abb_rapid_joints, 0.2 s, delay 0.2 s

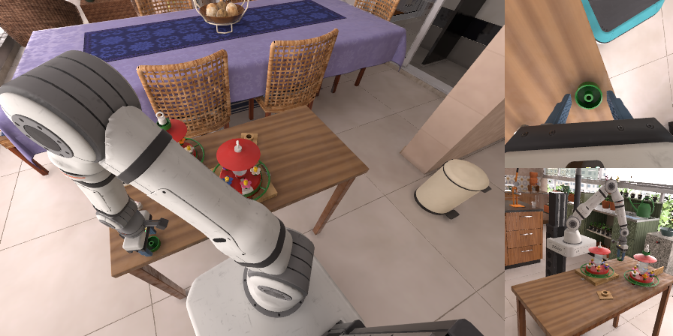R joints -41 35 126 1 18 155, 373 273 26, 0 1 -100, -91 42 0, 63. Torso joints 476. Base. Head -31 52. Camera -12 112 740, 53 -32 -79, -51 -86 0
MoveAbsJ [-40.9,35.5,126.4,1.1,17.8,154.6], vmax, fine, tool0;
g_MoveTo 62.8;
Set_torso [475.5];
Set_base [0.0,0.0,0.0];
Set_head [-30.9,51.9];

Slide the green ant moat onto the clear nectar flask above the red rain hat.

MoveAbsJ [-40.9,37.3,126.1,1.2,16.4,154.2], vmax, fine, tool0;
g_MoveTo 22.8;
Set_base [0.2,0.0,0.0];
Set_head [-30.8,52.0];
